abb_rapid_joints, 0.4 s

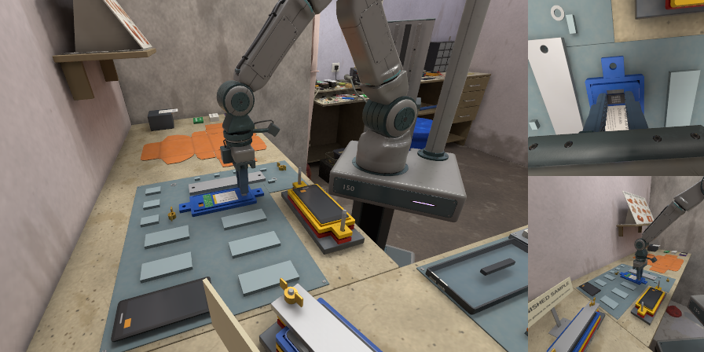R joints 43 25 3 114 -2 41 5, 402 -298 35, 0 -1 -100, 69 72 -1, 23. Torso joints 419. Base. Camera 879 37 371, -77 -43 -47, -47 88 -4
MoveAbsJ [43.3,24.6,3.0,113.9,-2.4,41.4,4.7], vmax, fine, tool0;
g_MoveTo 23.3;
Set_torso [418.6];
Set_base [0.0,0.0,0.0];

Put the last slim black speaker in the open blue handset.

MoveAbsJ [43.6,25.1,3.0,114.1,-2.1,40.8,4.4], vmax, fine, tool0;
g_MoveTo 18.4;
